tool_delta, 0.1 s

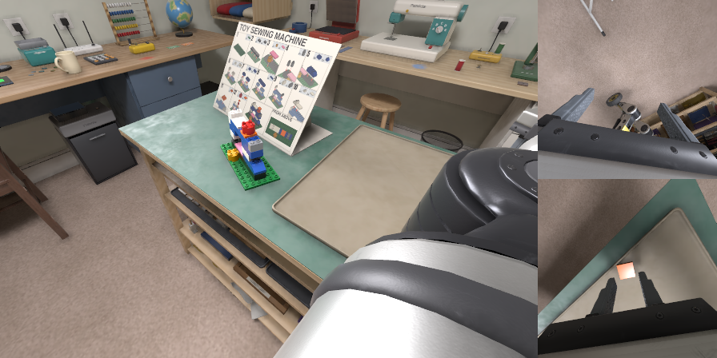R 593 354 438, -1 100 0, 34 0 -94, 39. L -512 282 -250, 0 100 0, -5 0 100, 110. Base. Head -47 42. Camera 405, 0 67 74, 100 0 0

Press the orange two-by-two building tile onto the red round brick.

R502499502500501500500 L500500500 B500500500
